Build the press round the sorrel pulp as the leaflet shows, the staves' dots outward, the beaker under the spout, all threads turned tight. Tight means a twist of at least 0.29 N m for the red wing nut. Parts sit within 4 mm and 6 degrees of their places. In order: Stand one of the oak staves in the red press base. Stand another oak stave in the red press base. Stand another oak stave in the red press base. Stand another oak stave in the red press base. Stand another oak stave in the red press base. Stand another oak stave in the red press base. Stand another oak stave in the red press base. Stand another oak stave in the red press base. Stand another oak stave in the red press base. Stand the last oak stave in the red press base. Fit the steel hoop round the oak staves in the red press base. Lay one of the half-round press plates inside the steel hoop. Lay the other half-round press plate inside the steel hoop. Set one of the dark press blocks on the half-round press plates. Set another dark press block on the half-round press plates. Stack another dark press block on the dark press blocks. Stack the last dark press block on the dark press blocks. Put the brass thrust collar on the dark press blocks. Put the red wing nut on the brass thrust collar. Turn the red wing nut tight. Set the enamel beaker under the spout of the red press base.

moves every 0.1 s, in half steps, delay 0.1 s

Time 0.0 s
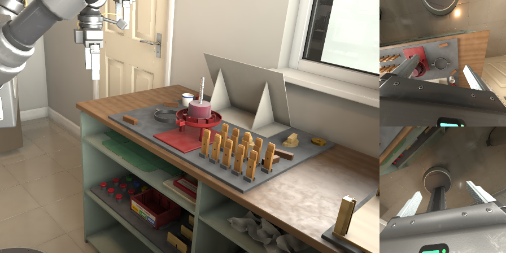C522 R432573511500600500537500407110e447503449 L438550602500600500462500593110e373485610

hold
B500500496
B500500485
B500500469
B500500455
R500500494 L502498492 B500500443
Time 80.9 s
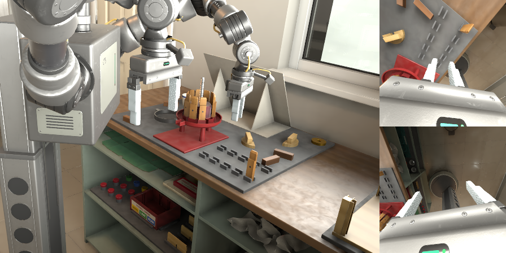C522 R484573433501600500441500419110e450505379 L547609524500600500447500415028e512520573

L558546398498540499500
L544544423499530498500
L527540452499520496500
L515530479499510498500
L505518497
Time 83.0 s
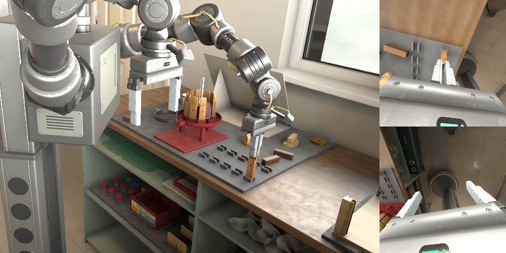C522 R484573433500600500441500419110e450505379 L557625506500600500428500430005e515536551

L472424558500464500500
L461440588500446500500
L453464607499434502500
L451476615499430502500
L450478617499428502500e482470624
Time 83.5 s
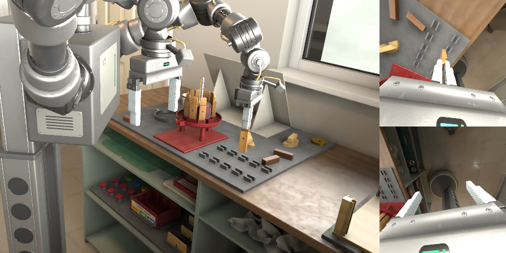C522 R484573433501600500441500419110e450506379 L549609524501600500460500409005e514524574

L448478616501426502500e471468619
L447480614501428502500e467480615
L449480614499428502500e456478612
L451480615499428502500e444476609
L450480612499430502500e444486604
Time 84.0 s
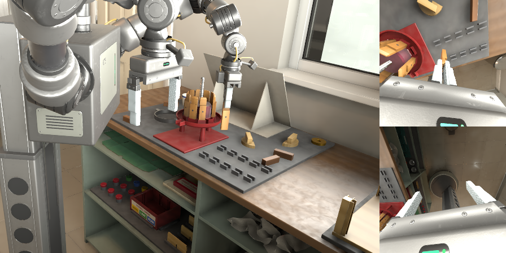C522 R484573433500600500441500419110e450506379 L534603557501600500531499405005e503516612

L452484605501434502500e446498597
L466498578501452502500e462508570
L480512546502470501500e479512542
L492516519502486501500
L498512506
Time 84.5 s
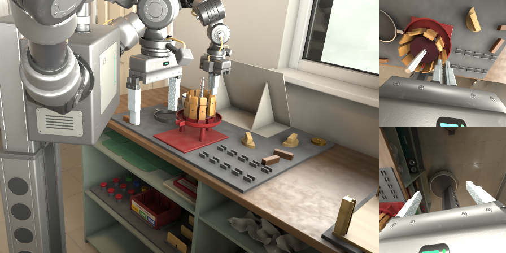C522 R484573434501600500441500419110e450506379 L525602577501600500569500427005e494517628

hold
hold
hold
hold
L500502500
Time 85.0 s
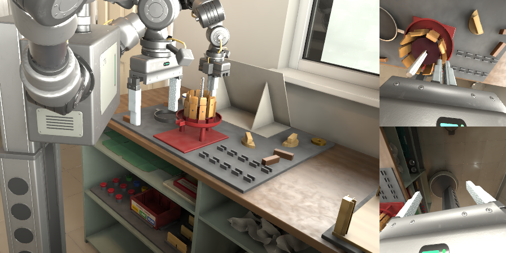C522 R484573433501600500441500419110e450505379 L525603578500600501569500428005e495518629

L500506500
L500510500498500499500
L500510500
L499512502
L499512502
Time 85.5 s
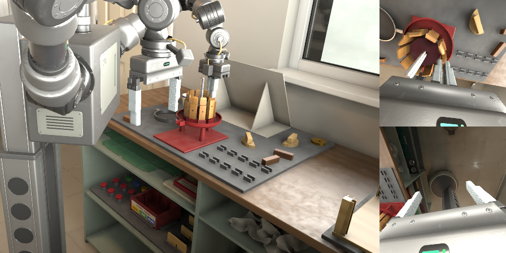C522 R484573433501600500441500419110e450505379 L525605578501600500569499428005e495519629

L500512500
L500510500
L500510500
L500512500
L498512499
